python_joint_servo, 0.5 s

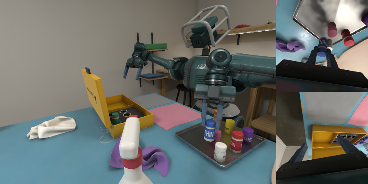R joints 125 56 -98 114 -81 76 -145, 466 -185 167, 46 21 -86, -43 90 0, 100. L joints 131 75 -114 119 -98 94 -105, 429 390 99, 34 25 -91, -58 81 0, 28. Torso joints 259. Base. Camera 792 668 338, -38 -88 -29, -91 41 -6
right.servo_j([2.177, 0.971, -1.709, 1.995, -1.408, 1.326, -2.530])
right.gripper.move(0.100)
left.servo_j([2.294, 1.313, -1.987, 2.071, -1.707, 1.636, -1.825])
left.gripper.move(0.028)
torso.move(0.259)
base.move(0.000, 0.000, 0.000)

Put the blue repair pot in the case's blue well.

right.servo_j([2.176, 0.971, -1.710, 1.996, -1.410, 1.325, -2.530])
left.servo_j([2.316, 1.099, -1.941, 1.947, -1.586, 1.637, -1.817])
left.gripper.move(0.022)
